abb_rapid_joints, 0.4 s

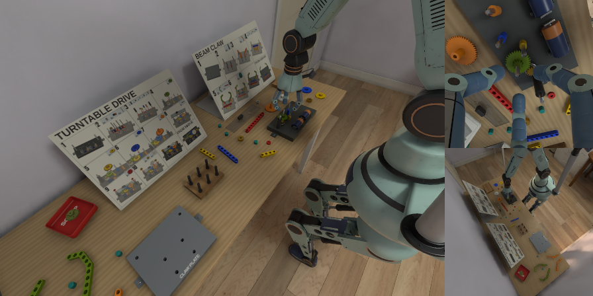R joints 13 16 126 5 28 -135, 348 -83 819, 1 0 -100, -46 89 0, 39, tips 0 -28 147, 24 14 147, -24 14 147. Torso joints 193. Base. Camera 108 572 1355, 44 -48 -76, -79 -62 -6
MoveAbsJ [12.6,15.6,126.2,5.1,27.6,-134.5], vmax, fine, tool0;
g_MoveTo 39.2;
Set_thumb [0.0,-27.7,146.9];
Set_index [23.7,14.1,146.8];
Set_middle [-23.8,13.9,146.9];
Set_torso [192.8];
Set_base [0.0,0.0,0.0];

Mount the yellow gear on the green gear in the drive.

MoveAbsJ [25.0,13.5,124.0,8.5,33.2,-141.2], vmax, fine, tool0;
g_MoveTo 39.4;
Set_thumb [0.0,-27.8,146.3];
Set_index [24.2,13.9,146.4];
Set_middle [-23.9,14.0,146.8];
Set_base [0.0,0.1,0.0];
